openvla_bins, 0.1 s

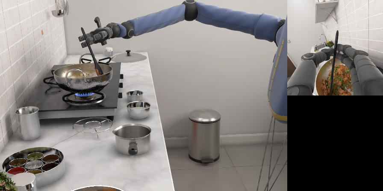R -252 -246 1741, -35 32 -88, -88 21 43, 0, tips 0 -13 176, 15 11 177, -15 10 178. Base. Camera 658, -4 -95 -32

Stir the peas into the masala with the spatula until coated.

117 130 130 128 128 128 0 128 128 128 128 128 128 128 128 128 128 128 128
